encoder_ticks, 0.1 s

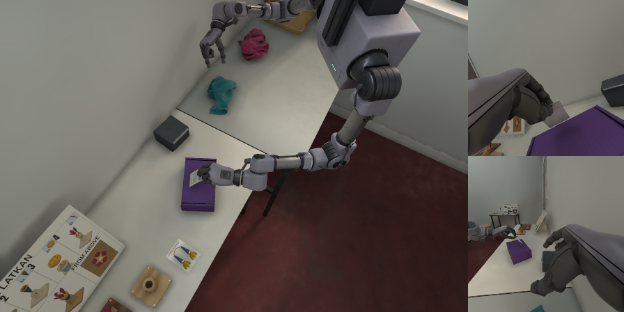R joints 0 45 123 87 -60 4, 448 -227 290, -9 65 -76, 87 42 26, 51, tips 15 1 124, 25 91 125, 5 43 74, -11 40 66, -27 37 60. L joints 0 8 100 59 -25 -44, 580 214 152, 66 -32 -68, -68 15 -72, 0, tips 15 -40 123, 21 -51 125, 5 -51 125, -12 -43 56, -28 -40 51. Torso joints 556. Base. Camera 645 742 1243, -16 -46 -87, -97 21 7
2052,2559,3442,3033,1365,2092,51,15,1,124,25,91,125,5,43,74,-11,40,66,-27,37,60,2044,2137,3180,2720,1769,1550,0,15,-40,123,21,-51,125,5,-51,125,-12,-43,56,-28,-40,51,556,0,0,2048

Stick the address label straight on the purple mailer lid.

2052,2559,3442,3033,1365,2092,51,15,2,124,25,91,125,5,43,74,-11,40,66,-27,37,59,2042,2135,3165,2745,1781,1520,0,16,-47,121,21,-47,123,5,-48,123,-12,-43,56,-27,-39,52,556,0,0,2048
